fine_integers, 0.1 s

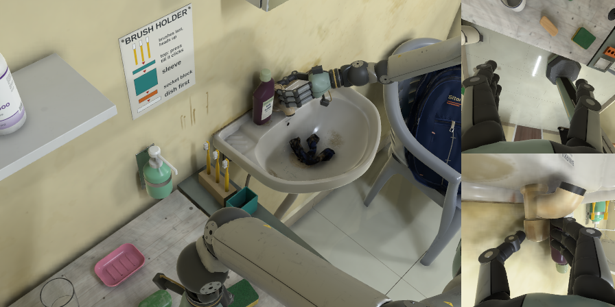R 723 -374 175, 82 49 -31, -51 86 0, 43, tips 0 -31 145, 23 30 147, 0 29 146, -23 29 147. L 460 446 339, 0 0 -100, 0 -100 0, 126, tips 0 76 145, 23 -74 147, 0 -74 147, -23 -74 147. Base. Camera 233 755 1259, 34 -57 -75, -85 -53 1
72334,-37379,17503,-5057,18292,3687,4274,0,-3117,14478,2303,2951,14673,0,2928,14640,-2303,2924,14680,45977,44557,33860,31405,0,-34,12610,0,7574,14486,2303,-7408,14653,0,-7408,14653,-2303,-7409,14653,0,0,0

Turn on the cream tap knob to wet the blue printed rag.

72323,-37384,17503,-5058,18294,3686,3677,0,-2717,14478,2303,2501,14672,0,2528,14640,-2303,2474,14680,45979,44561,33861,31407,-1,-20,12610,0,7574,14486,2303,-7410,14652,0,-7410,14652,-2303,-7410,14652,0,0,0
